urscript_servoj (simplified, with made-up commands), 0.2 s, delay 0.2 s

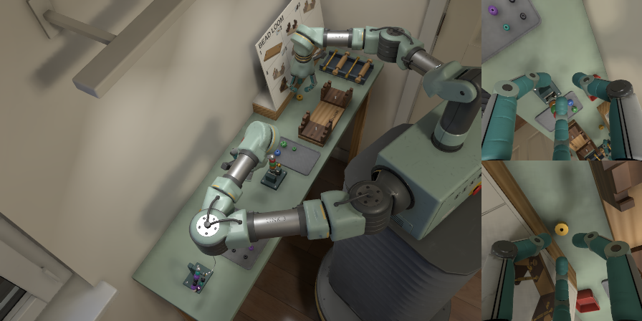R joints 80 16 -83 58 -134 102 47, 641 -122 78, 6 2 -100, -79 61 -3, 32, tips 0 -24 147, 21 12 146, -21 12 146. L joints 85 62 -81 134 -146 111 55, 444 288 177, 36 6 -93, 87 34 36, 33, tips 0 24 147, 21 -12 147, -21 -13 146. Torso joints 386. Base. Camera -197 658 1309, 49 -27 -83, -62 -78 -11
right: servoj([1.3929, 0.2821, -1.4474, 1.0124, -2.3349, 1.7850, 0.8278])
right: rq_move(197)
right: set_thumb([0.000, -0.024, 0.147])
right: set_index([0.021, 0.012, 0.146])
right: set_middle([-0.021, 0.012, 0.146])
left: servoj([1.4796, 1.0846, -1.4185, 2.3350, -2.5495, 1.9310, 0.9576])
left: rq_move(196)
left: set_thumb([0.000, 0.024, 0.147])
left: set_index([0.021, -0.012, 0.147])
left: set_middle([-0.021, -0.013, 0.146])
set_torso([0.386])
set_base([0.000, 0.000, 0.0000])

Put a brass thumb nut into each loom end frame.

right: servoj([1.3874, 0.2701, -1.4477, 0.9802, -2.3335, 1.7852, 0.8342])
right: set_index([0.020, 0.013, 0.147])
right: set_middle([-0.021, 0.012, 0.147])
left: servoj([1.4070, 1.2172, -1.4327, 1.8491, -2.2838, 1.7581, 0.4471])
set_base([0.000, 0.000, -0.0001])
